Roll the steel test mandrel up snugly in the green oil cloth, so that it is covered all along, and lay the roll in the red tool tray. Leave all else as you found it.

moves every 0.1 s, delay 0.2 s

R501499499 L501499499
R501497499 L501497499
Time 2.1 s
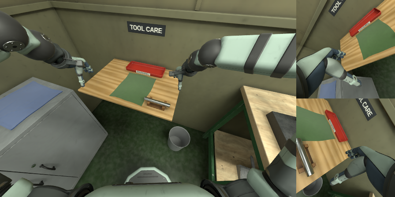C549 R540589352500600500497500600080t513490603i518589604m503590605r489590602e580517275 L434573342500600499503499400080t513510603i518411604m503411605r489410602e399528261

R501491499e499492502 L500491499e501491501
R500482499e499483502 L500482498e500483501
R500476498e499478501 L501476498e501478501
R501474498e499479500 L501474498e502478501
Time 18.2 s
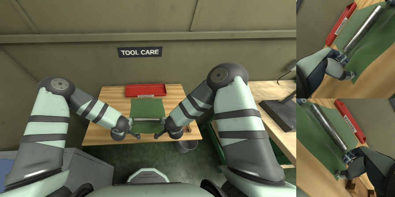C549 R526654321499600504489496599033t512512604i518559605m504557605r489556602e556546305 L474654320500600504496504400031t512488605i518444606m504445605r490444602e433557304

R501502503i500496500m500495500r500494500 L500502503t500493500i500507500m500505500r500505500
R501502504t501506500i500496500m500495500r500494500 L500503504t500493500i500507500m500505500r500505500
R500502504i500496500m500495500r500494500 L499503503t501493500i500507500m500506500r500505500
R500502503t500506500i500496500m500495500r500494500 L499503503t501492500i500508499m500506500r500505500
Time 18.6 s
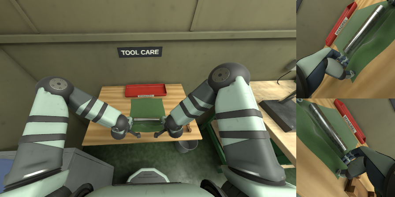C549 R526654322499600504489496599025t512515604i518555605m504552605r489550602e557546305 L474654321500600504496504400021t512485605i518451606m504450606r490449602e433556304

R500502503t500506500i500495500m500495500r500494500 L499503503t501491500i500507498m500506500r500505500
Rt500506500i500495500m500495500r500494500 Lt501491499i500506498m500506499r500505500
Rt500506500i500495500m500495500r500495499 L500502501t501491499m500506499r500506500
R501501500t500507500i500495500m500495500 Lt500492499r500506500
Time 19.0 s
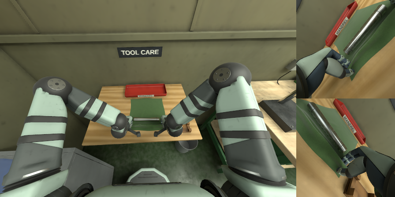C549 R526654323499600504489496599015t512519604i518549605m504545605r489543603e558546305 L474654322500600504496504400007t512479605i517461604m504457606r490455602e431556304

R501499500t500507500i500495500m500495500 L500500500t500493500
R500495500t500506500i500495500m500496500r500499500 L500496499t501494499i500502500m500501500
R500490499t500506500i500494499 L500491498t501488497i499505498m500503499
R500486497t500506500 L500487497t502482494i498509496m500506498
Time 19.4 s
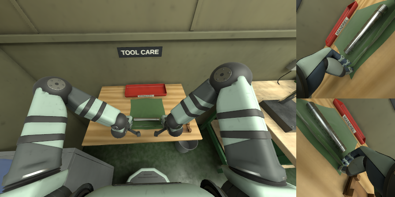C549 R526654323499600504489496599002t512526604i518544606m503539606r489539602e558546305 L474654322500600504496504400000t512475605i518462604m504461605r490461603e431556303

R500486496t500506500 L501486495t502481493i498510495m501506497
R500491497t500508499 L501490497
R500497498t500509499 Li496509496
Rt501509497i499496498m500496498
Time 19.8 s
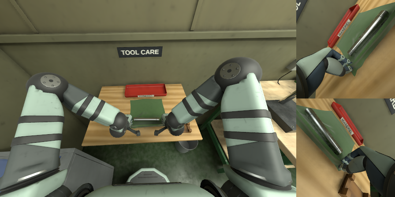C549 R526649323499600504489496599000t512530605i518541605m503540606r489538602e558541302 L474649321500600505496505400000t513472605i520462604m504463605r490462602e432552302

Rt501516494i499491496m501494496
Rt502521491i498487494m501492495
Ri498488495
R499499498 L500499497
R499500498 L500499496
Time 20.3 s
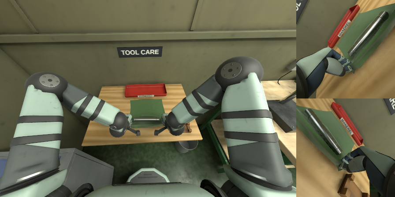C549 R526648322499600504490496599000t513532605i519541605m503540606r489538602e558540302 L474649321500600504496504400000t513472604i518461605m505462605r490462602e432551302

Le498504501
hold
hold
hold
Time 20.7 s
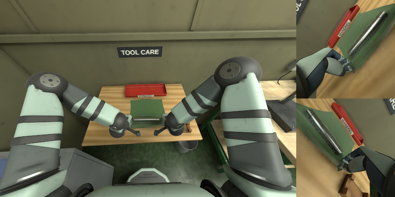C549 R526649322499600504489496599000t512533605i518542605m502540606r489538602e557541302 L474649321500600505496505400000t513472604i518461605m505462605r490462602e432552302

hold
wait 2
R500500492e497504501 L501501492
R500502484e490505502 L501502484
R501502478e482504501 L501502477i498511495
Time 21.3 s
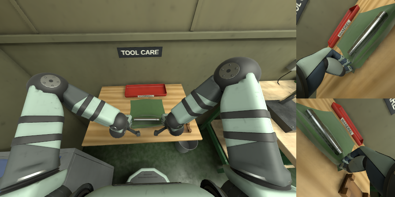C549 R526649322499600504490496599000t512533605i518542605m502540606r489538602e557541302 L474649320500600505496505400000t513472604i518461605m505462605r490462602e432552302

R501500475e478502500 L501501474499500500500
R500499476496500500500e491499499 L501499476495500500500
R500497480493500499500e508494498 L501496481492500500500
R500491492495500499500e517490496 L501491492
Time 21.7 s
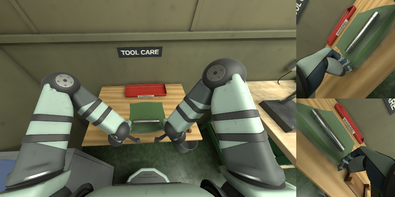C549 R526650312499600502490498599000t512533605i518542605m502540606r489538602e550542302 L474650310500600501496501400000t513472604i518461604m505462605r490462602e440552303

R500487504e517487493 L500487504
R500486515504500501500 L499486515504500500500
R499488524507500501500 L499487524508500500500
R499490530505500500500 L499490530506500501500
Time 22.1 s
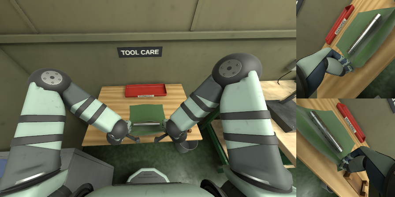C549 R526645313500600500489500599000t512533605i518542605m502540606r489538602e555537300 L474645312500600499496499400000t513472604i518461604m505462605r490462602e435547301

R499494533 L499494533
R499499534 L499499534
R499505531 L498504531
R500510525 L498509525
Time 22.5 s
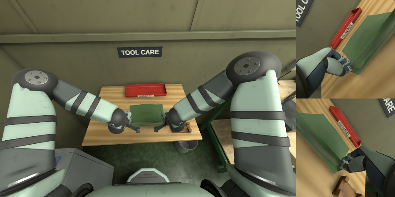C549 R525642326499600504489496599000t512533605i518542605m502540606r489538602e561536299 L474643324499600504496504400000t513472604i518461604m505462605r490462602e430547300

R500514518 L498514518e491519504
R500518509 L499518509
R500519501 L500519502
R500515496 L500515497
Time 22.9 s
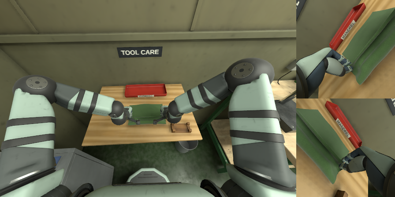C549 R525648336499600504489496599000t512533605i518542605m502540606r489538602e565541302 L473648334499600504496504400000t513472604i518461604m505462605r490462602e424553300

R500510494 L500509494
R501505491 L501505490
R501502489 L501502489
R501501492 L500500492
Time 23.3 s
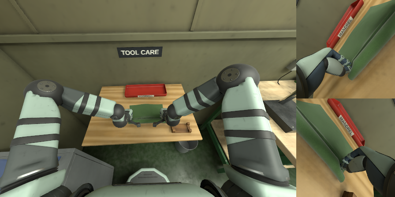C549 R525654334499600504489496599000t512533605i518542605m502540606r489538602e563547304 L473654333500600504496504400000t513472604i518461604m505462605r490462602e425558302

L500500496
hold
hold
R501500498
